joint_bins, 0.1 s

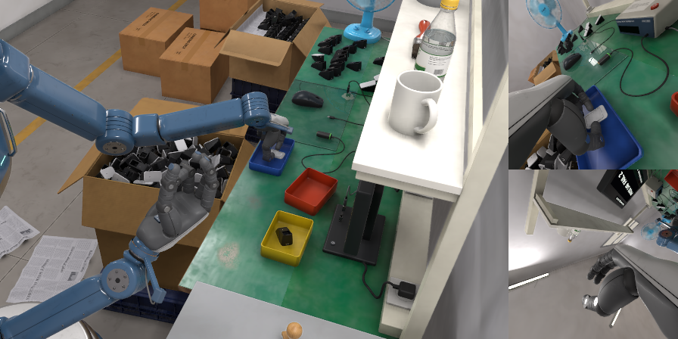R joints -4 0 -9 124 132 -28 64, 597 -106 445, 9 9 99, 79 60 -12, 39, tips 21 36 177, 33 97 178, 9 97 178, -14 57 94, -31 56 85. L joints 33 21 -9 77 -9 -89 60, 846 502 3, 0 0 -100, -48 -88 0, 16, tips 24 -39 155, 25 -91 156, 9 -62 94, -14 -58 84, -30 -58 76. Torso joints 353. Camera 655 -885 1091, 7 77 -64, 100 -6 4

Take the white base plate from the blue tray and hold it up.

128 128 128 128 128 128 128 74 128 128 128 128 128 128 128 128 128 128 128 128 128 128 128 128 128 128 129 128 127 128 2 128 128 128 128 128 128 128 128 128 128 127 127 128 128 128 128
